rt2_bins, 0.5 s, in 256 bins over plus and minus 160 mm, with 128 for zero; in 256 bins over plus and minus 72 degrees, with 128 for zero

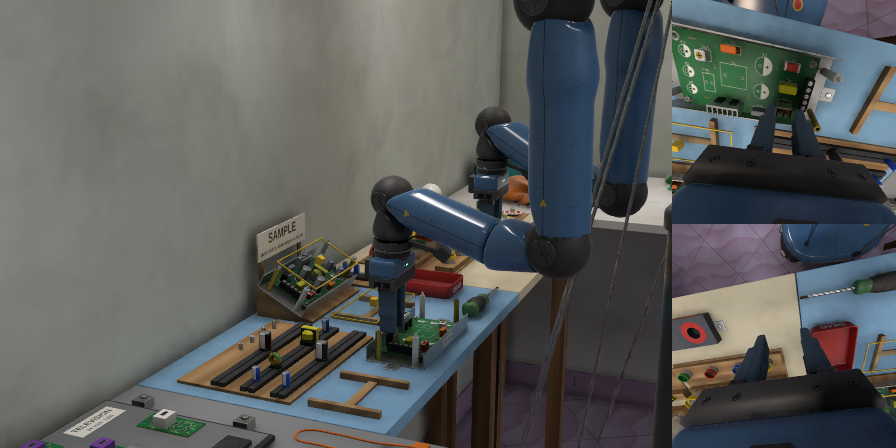R 370 -305 119, 0 0 -100, -9 100 0, 45. L 366 156 56, 0 0 -100, -9 100 0, 26. Base. Camera -392 1637 650, 49 -84 -24, -86 -50 -1

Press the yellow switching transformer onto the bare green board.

0 128 128 128 128 128 128 132 163 145 144 128 128 128 125 128 128 128
